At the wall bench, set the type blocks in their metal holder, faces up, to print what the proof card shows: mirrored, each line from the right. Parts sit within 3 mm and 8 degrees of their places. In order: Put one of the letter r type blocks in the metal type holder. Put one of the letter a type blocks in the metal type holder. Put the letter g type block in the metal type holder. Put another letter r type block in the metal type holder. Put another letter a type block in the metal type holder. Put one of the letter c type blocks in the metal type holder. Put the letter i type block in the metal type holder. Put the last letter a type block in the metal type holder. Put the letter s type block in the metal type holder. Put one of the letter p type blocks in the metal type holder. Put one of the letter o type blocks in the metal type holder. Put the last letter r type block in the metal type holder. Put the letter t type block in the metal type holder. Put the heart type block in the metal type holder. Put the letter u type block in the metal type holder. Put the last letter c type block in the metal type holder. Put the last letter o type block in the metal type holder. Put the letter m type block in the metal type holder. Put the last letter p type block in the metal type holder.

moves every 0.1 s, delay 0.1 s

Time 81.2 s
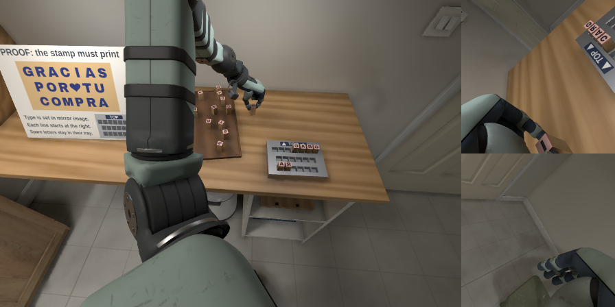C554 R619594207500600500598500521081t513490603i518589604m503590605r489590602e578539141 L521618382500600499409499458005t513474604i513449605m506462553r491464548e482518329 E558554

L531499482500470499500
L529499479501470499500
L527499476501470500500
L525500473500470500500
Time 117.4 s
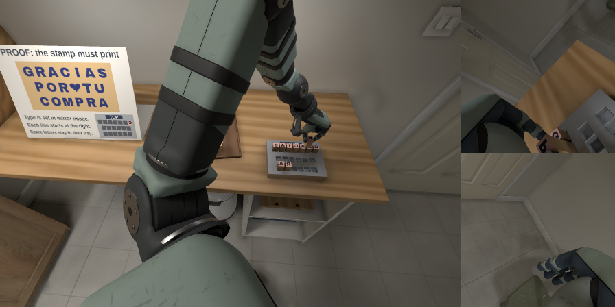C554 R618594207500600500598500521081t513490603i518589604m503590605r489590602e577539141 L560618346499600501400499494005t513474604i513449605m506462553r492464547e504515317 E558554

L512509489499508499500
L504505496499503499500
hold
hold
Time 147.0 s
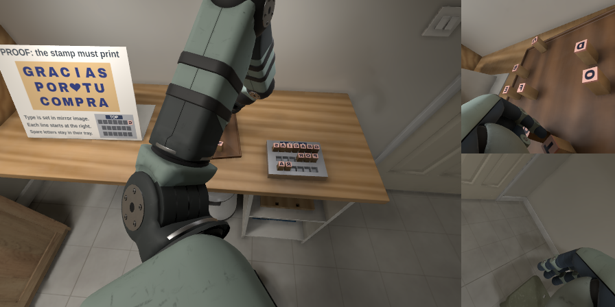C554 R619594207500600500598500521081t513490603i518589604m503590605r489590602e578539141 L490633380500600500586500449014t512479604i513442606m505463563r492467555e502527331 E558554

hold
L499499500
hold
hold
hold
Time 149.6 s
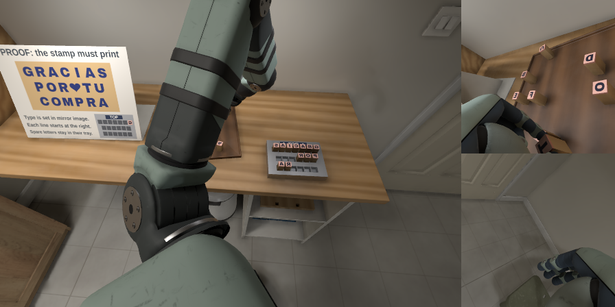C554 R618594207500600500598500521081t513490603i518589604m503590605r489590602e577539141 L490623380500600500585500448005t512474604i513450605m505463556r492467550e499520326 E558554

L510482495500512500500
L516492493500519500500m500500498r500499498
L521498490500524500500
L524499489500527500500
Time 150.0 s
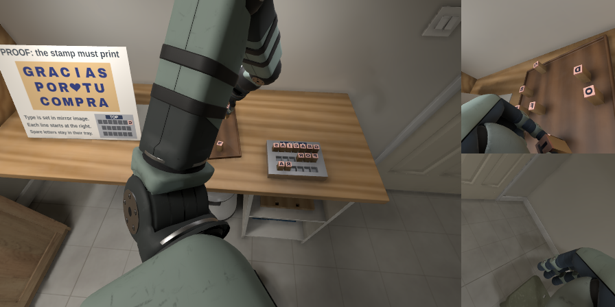C554 R619594207500600500598500521081t513490603i518589604m503590605r489590602e577539141 L496618378500600500570500428005t512474604i513450605m505463554r492466548e499515320 E558554

L526499488500529500500
L527500488500530500500m500499499r500499499
L527500488500530499500
L527500488500529499500e491495498
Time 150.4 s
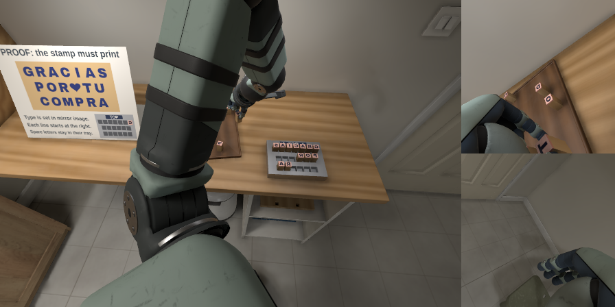C554 R618594207500600500598500521081t513490603i518589604m503590605r489590602e577539141 L508618373500600500534500406006t512474604i513450605m505462553r492465547e498512316 E558554

L526499488500529500500
L525500488500530500500
L525500487500530500500
L524500486500529500500
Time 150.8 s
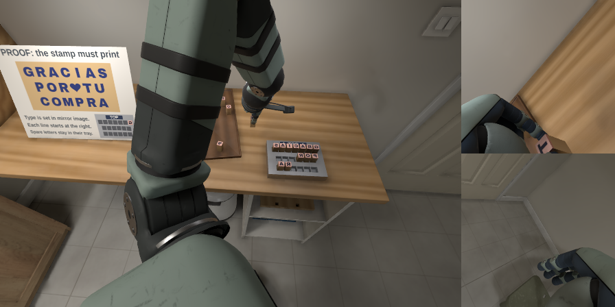C554 R618594207500600500598500521081t513490603i518589604m503590605r489590602e578539141 L519618368499600500491500400006t512474604i513450605m505462553r492465547e493510316 E558554

L524499486500529500500
L522499486500530500500
L521499486500530499500
L519500485500530500500
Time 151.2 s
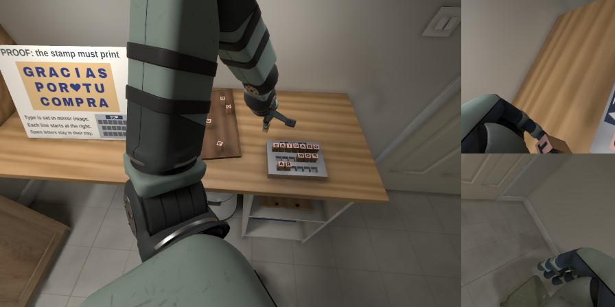C554 R618594207500600500598500521081t513490603i518589604m503590605r489590602e577539141 L530618362499600500450500413006t512474604i513450605m505462553r492465547e486510318 E558554

L517500484500530500500
L516499484500530500500
L515499483500530500500
L514499483500530500500
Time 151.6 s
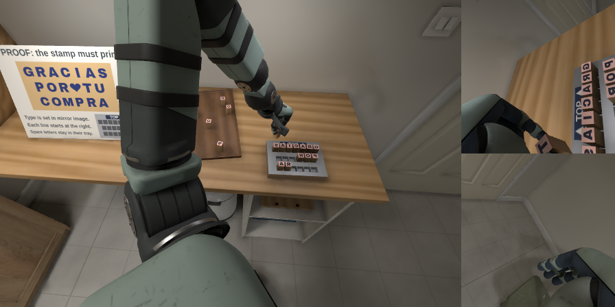C554 R619594207500600500598500521081t513490603i518589604m503590605r489590602e578539141 L537618355499600500418500442006t512474604i513450605m505462553r492465547e480512322 E558554

L512500482500530500500
L510500482500530500500
L507500482500528500500
L505499484500525500500e496507509
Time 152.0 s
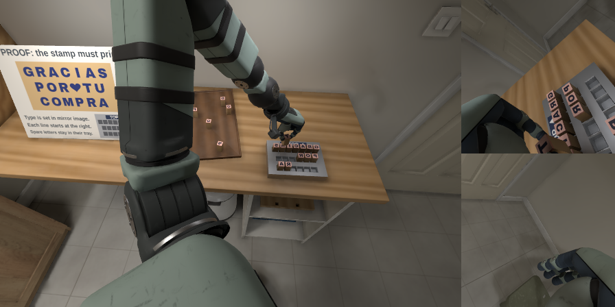C554 R619594207500600500598500521081t513490603i518589604m503590605r489590602e578539141 L542618348499600501402499481006t512474604i513450605m505462553r492465547e477515326 E558554

L504503486499520500500
L502508490499514500500
L500510494500508500500
hold
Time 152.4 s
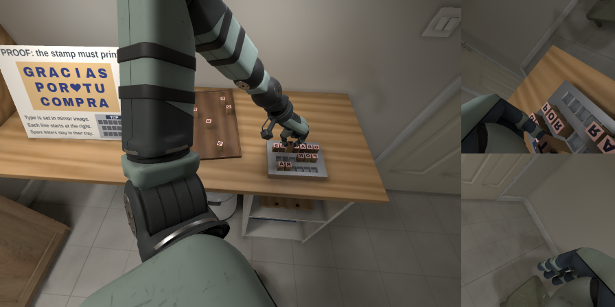C554 R619594207500600500598500521081t513490603i518589604m503590605r489590602e578539141 L543620344499600500400499503006t512474604i513450605m505462553r492465547e477518329 E558554

hold
hold
hold
L500504499499499500500
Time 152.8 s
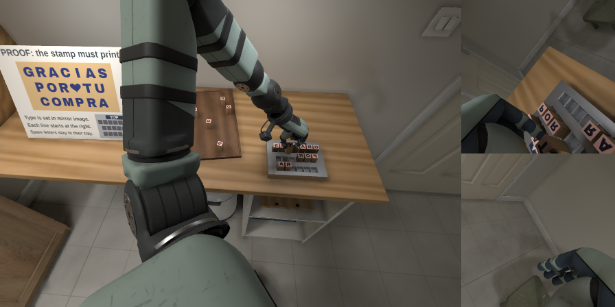C554 R619594207500600500598500521081t513490603i518589604m503590605r489590602e578539141 L543621344499600500400499504006t512474604i513450605m505462553r492465547e478518330 E558554

L501510499498498500500
L500515499
L499518499
L499516499
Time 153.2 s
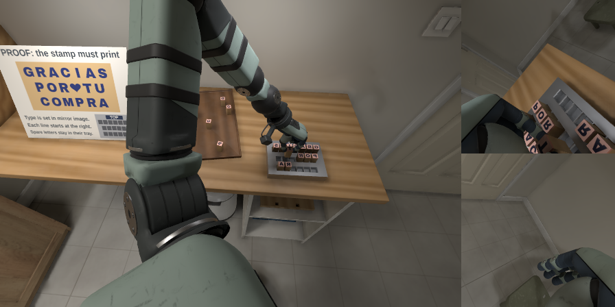C554 R619594207500600500598500521081t513490603i518589604m503590605r489590602e578539141 L544627343499600499400499502006t512474604i513450605m505462553r492465547e480522333 E558554

L499512500
L499509500
L499508499
L499506499
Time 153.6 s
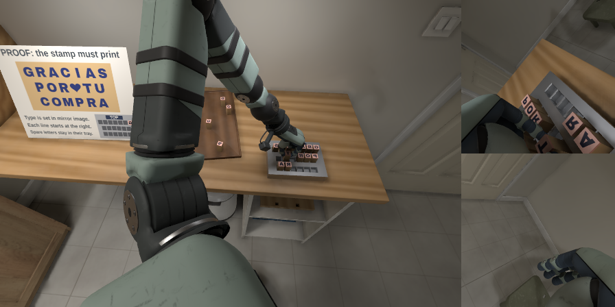C554 R618594207500600500598500521081t513490603i518589604m503590605r489590602e578539141 L544632343499600499400499502006t512474604i513450605m505462553r492465547e482525336 E558554

L499504499
L500502500
hold
hold
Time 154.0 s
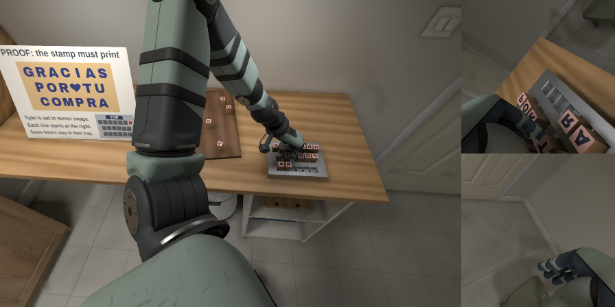C554 R619594207500600500598500521081t513490603i518589604m503590605r489590602e578539141 L544633343499600499400499502006t512474604i513450605m505462553r492465547e483526336 E558554

hold
Lt501493498i501506498
Lt500501500i500501500
Li500499500
hold
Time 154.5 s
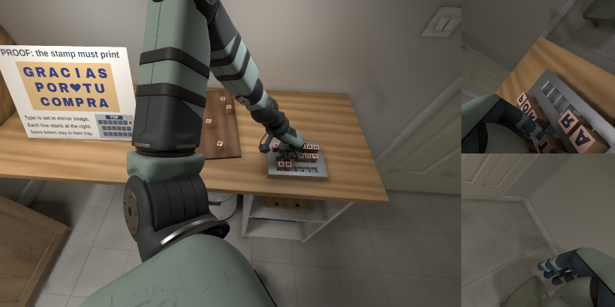C554 R619594207500600500598500521081t513490603i518589604m503590605r489590602e578539141 L544633343499600499400499502008t512476604i513449605m505462553r492465547e483526336 E558554

Lt500501500i500499500
Li500499500
Lt500502500i500498500
hold
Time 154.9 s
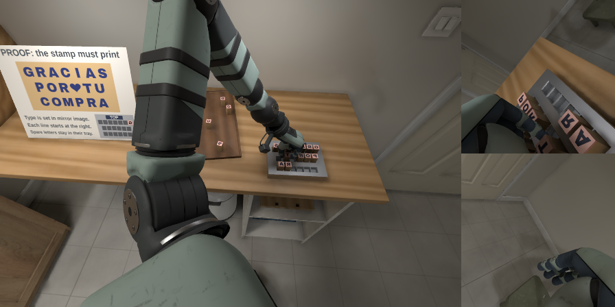C554 R619594207500600500598500521081t513490603i518589604m503590605r489590602e578539141 L544633343499600499400499502010t512477604i513448605m505462553r492465547e483526336 E558554

Li499497500m500500502r500501502
Lt501500500m500501503r500501504
L498499499i500498500m500501506r500502505
Lm500501503r500501505
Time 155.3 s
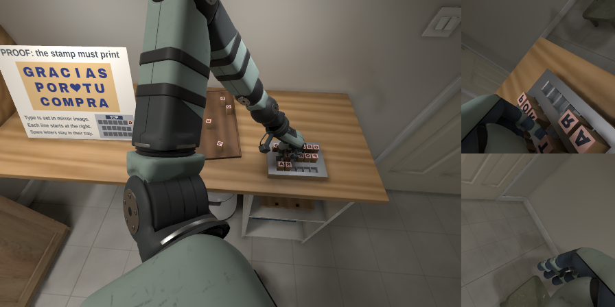C554 R619594207500600500598500521081t513490603i518589604m503590605r489590602e578539141 L544633343499600499400499502012t512478604i512445605m505462555r492466549e483526336 E558554

L498495500i500499500m500502504r500500505
L498489500m500500504
L498483499m500500504
L498478499t500500501m500500502
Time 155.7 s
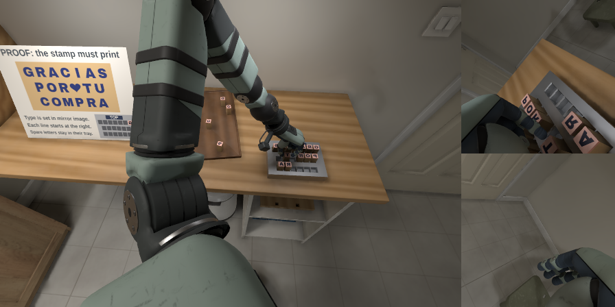C554 R618594207500600500598500521081t513490603i518589604m503590605r489590602e578539141 L543630343499600499400499502012t513478604i513443605m506464560r492466555e482524335 E558554

L496477501500501500500m500500502
L490482504501503500500
L477489507
L461496509500500500500e476494493
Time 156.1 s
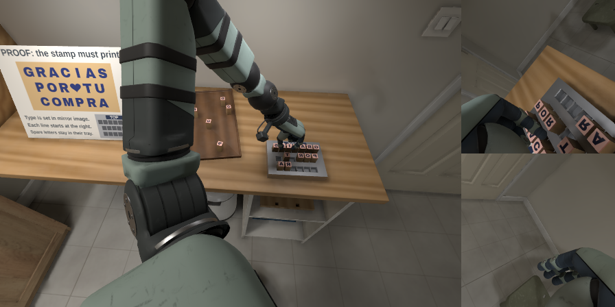C554 R618594207500600500598500521081t513490603i518589604m503590605r489590602e577539141 L539622345499600500400500505012t513478605i513443605m506464563r492466555e474519330 E558554

L447500509500497500500e484490487
L439500508500496500500e496486483
L436500507500497500500e504488486
L435500508500497500500e509494493
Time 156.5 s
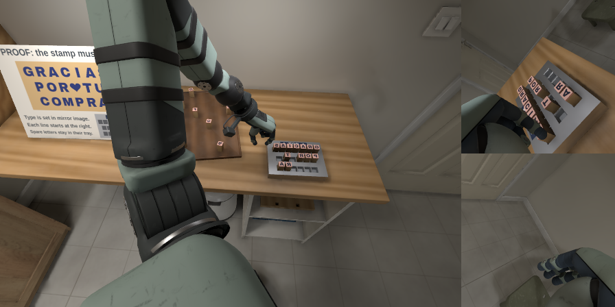C554 R619594207500600500598500521081t513490603i518589604m503590605r489590602e578539141 L515622348500600499400500501012t513478605i513443605m506464563r492466555e471514324 E558554

L434502508500497501500e512501502
L433502508e511508511
L433503507500499500500e507516519
L432503506e497521523
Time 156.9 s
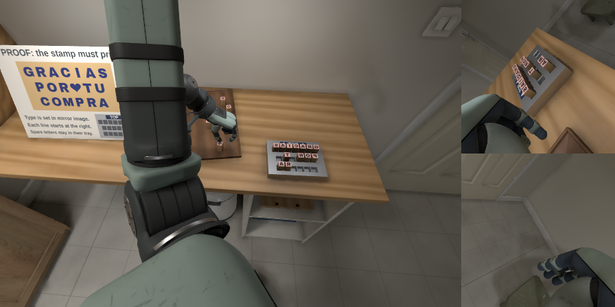C554 R619594207500600500598500521081t513490603i518589604m503590605r489590602e578539141 L491622351500600500400500498012t513478605i513443605m506464563r492466555e474515326 E558554

L432503506e479520519
L433504506
L437506505
L444508504500501501500
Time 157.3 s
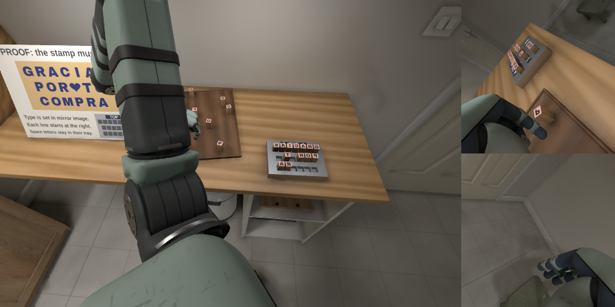C554 R619594207500600500598500521081t513490603i518589604m503590605r489590602e578539141 L464623353500600500400500497012t513478605i513443605m506464563r492466555e466522333 E558554

L456510504
L469512503
L482510501
L493505499
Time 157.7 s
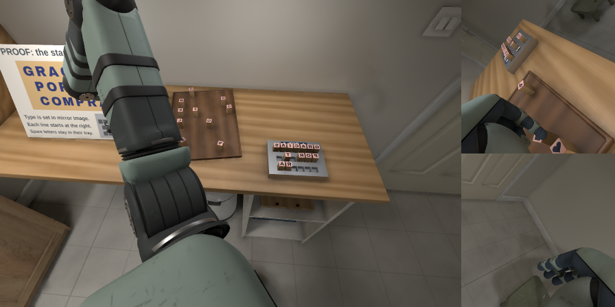C554 R619593207500600500598500521081t513490603i518589604m503590605r489590602e578539141 L447628355500600499400500498012t513478605i513443605m506464563r492466555e452531336 E558554

hold
L500499499
hold
hold
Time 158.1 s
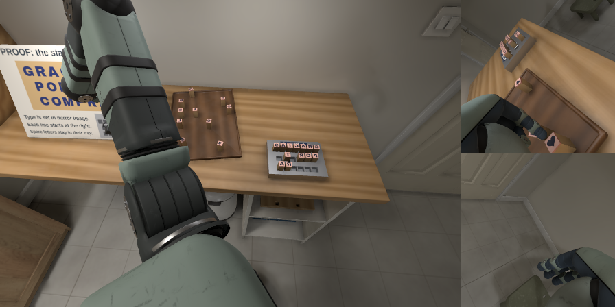C554 R619594207500600500598500521081t513490603i518589604m503590605r489590602e578539141 L446628355499600500400499498012t513478605i513443605m506464563r492466555e452531336 E558554

L505501500t500502500i500498500
L511504501501500499500
L509508501i500499500e505506507
L503512500e504512510
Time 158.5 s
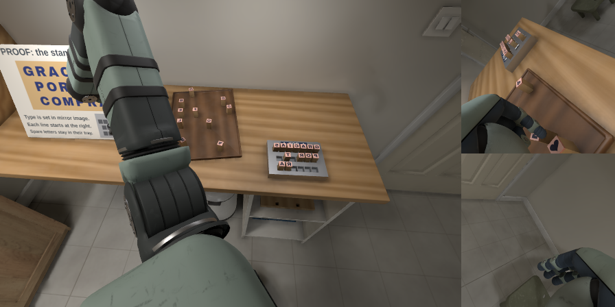C554 R619594207500600500598500521081t513490603i518589604m503590605r489590602e578539141 L449630355500600500400500498014t513479605i513442605m506464563r492466555e453531336 E558554

L499513499e501512509
L499510499
L499505499
hold
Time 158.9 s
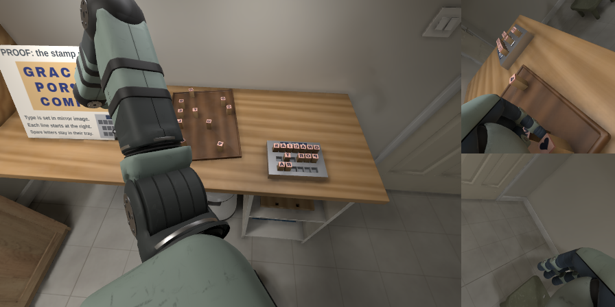C554 R619594207500600500598500521081t513490603i518589604m503590605r489590602e578539141 L449635355500600500400500498014t513480605i513442605m506464563r492466555e453536339 E558554

hold
hold
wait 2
Lt500495500i500503500
Lt500493500i500505500
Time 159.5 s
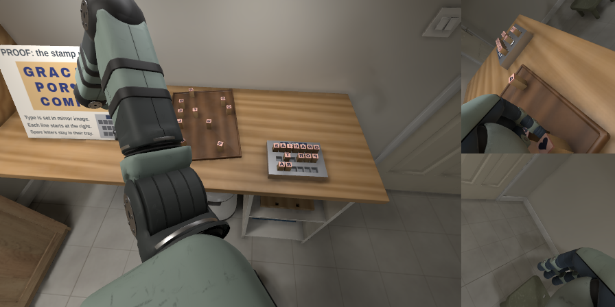C554 R619594207500600500598500521081t513490603i518589604m503590605r489590602e578539141 L449635355500600500400500498014t513480605i513442605m506464563r492466555e453536340 E558554

Li500505500
Lt500494500i500505500
Lt500494500i501505500
Lt500496499i500504499m500500499
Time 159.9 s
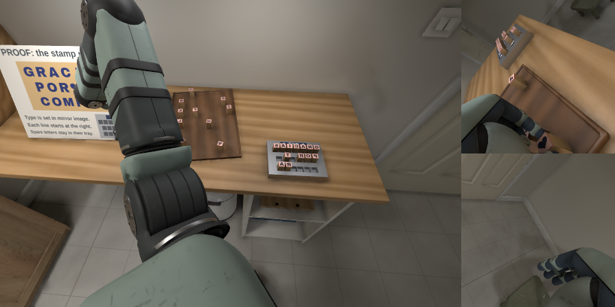C554 R619594207500600500598500521081t513490603i518589604m503590605r489590602e578539141 L450635355500600500400500498006t513474605i513446606m506464563r492466555e453536340 E558554

Lt501491497i502509497m500500498r500500499
Lt501486494i502514495m500500497r500500497
Lt501485494
Lt501484495i502514495m500500497e505505504
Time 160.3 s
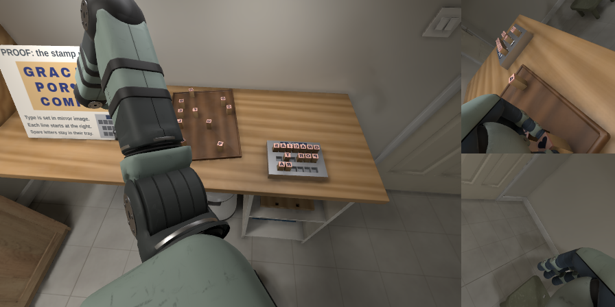C554 R619594207500600500598500521081t513490603i518589604m503590605r489590602e578539141 L450635355500600500400500498004t513472605i513448605m506463561r492466554e453536340 E558554

Lr500500498e509508507
L500498499t502485495m500500497r500500498e509507507
L500491499r500500498e504497500
L499482499e500485491
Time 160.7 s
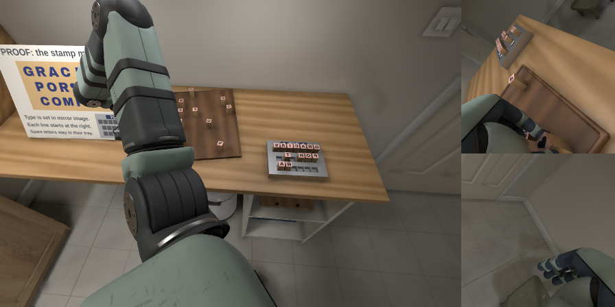C554 R619594207500600500598500521081t513490603i518589604m503590605r489590602e578539141 L450635355500600500400500498004t512472605i513448605m506463558r492466551e456538342 E558554

L499471499m500500497r500500498e498474483
L500465500e500472481
L507469505500498500500e505477484
L516477513499495500500m500499498r500499498
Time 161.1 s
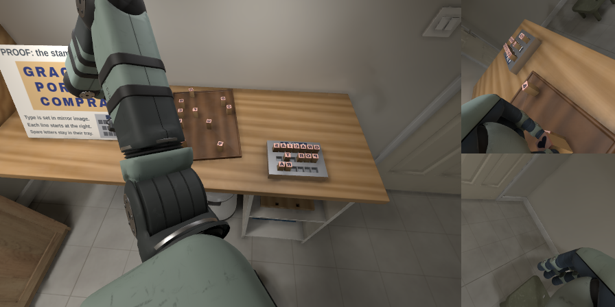C554 R619594207500600500598500521081t513490603i518589604m503590605r489590602e578539141 L450624356500600501400500498004t513472605i513448605m506463555r492466549e456530336 E558554

L528487525499492500500
L539494533500489500500e521494501
L548498538500486500500e526497503
L554498539500485500500r500499499e528496502
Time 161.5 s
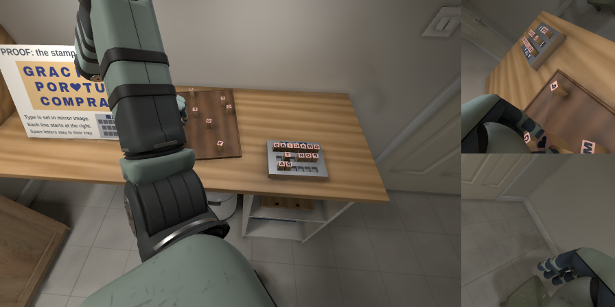C554 R619594207500600500598500521081t513490603i518589604m503590605r489590602e578539141 L461618365500600500401500488004t513472605i513448605m506462553r492465547e462524334 E558554

L558497537501484499500
L560497532501483499500
L563498525501482500500
L566498517501481500500
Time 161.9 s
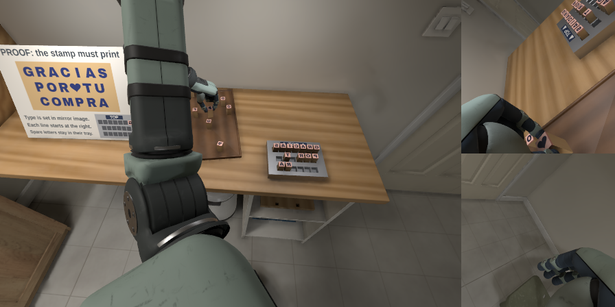C554 R619594207500600500598500521081t513490603i518589604m503590605r489590602e578539141 L487618383500600499407500462004t513472605i513448605m506462553r492464546e478522333 E558554

L568498503500479500500
L566499489500477499500
L561499475501475499500
L555499465501474500500
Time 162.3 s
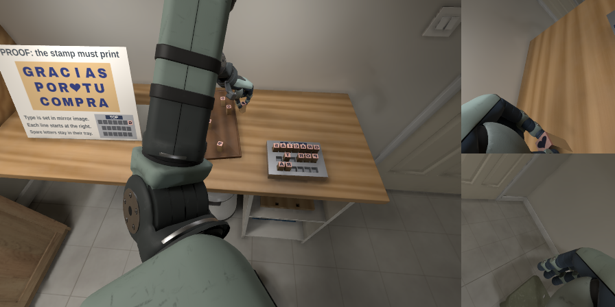C554 R619594207500600500598500521081t513490603i518589604m503590605r489590602e578539140 L515618383500600499424500435004t513472605i513448605m506462553r492464546e499518323 E558554

L548500457500473500500
L542501452499472500500
L537502449500472499500e538500433
L533502449500472499500e520498442
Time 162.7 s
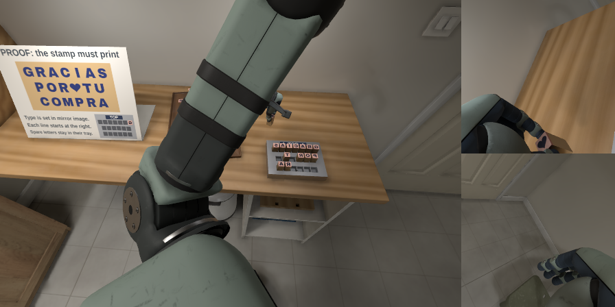C554 R618594207500600500598500521081t513490603i518589604m503590605r489590602e577539141 L533618368500600499450499414004t513472605i513448605m506462553r492464546e516516304 E558554

L527501453500474500500e507497457
L521501460500477500500e503498472
L515506470500483499500e504501488
L510510481500488499500e506505499
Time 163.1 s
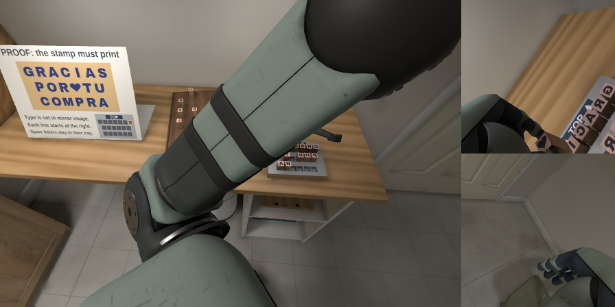C554 R618594207500600500598500521081t513490603i518589604m503590605r489590602e577539141 L545618349500600500484500401004t513472605i513448605m506462553r492464546e521515285 E558554

L505509491e505505503
L501504497
hold
hold
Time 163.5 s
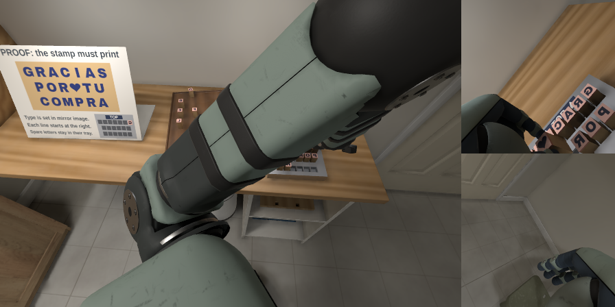C554 R618594207500600500598500521081t513490603i518589604m503590605r489590602e577539141 L548621343501600500495500400004t513472605i513448605m506462553r492464546e523516285 E558554

hold
hold
hold
L498499502
L498499501
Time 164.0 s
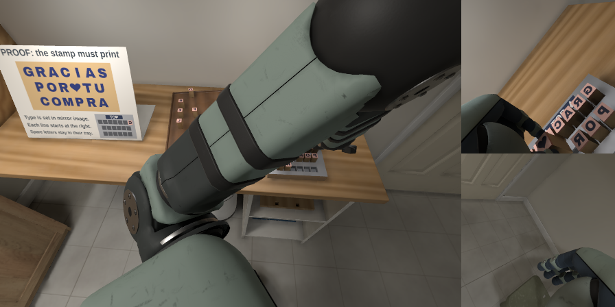C554 R618594207500600500598500521081t513490603i518589604m503590605r489590602e577539141 L548621343501600500495500400004t513472605i513448605m506462553r492464546e523516285 E558554

hold
L499500500
hold
Le499500505
Le496498511
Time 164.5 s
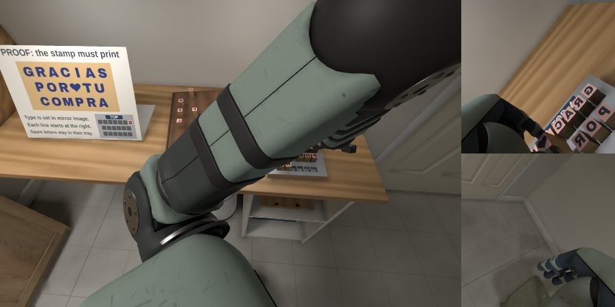C554 R618594207500600500598500521081t513490603i518589604m503590605r489590602e577539141 L548621344501600500495500400004t513472605i513448605m506462553r492464546e523516285 E558554

Le494497516
L498501500501499500500e497499515
L498506500503498501500e505505509
L499511499504498502500e511510506
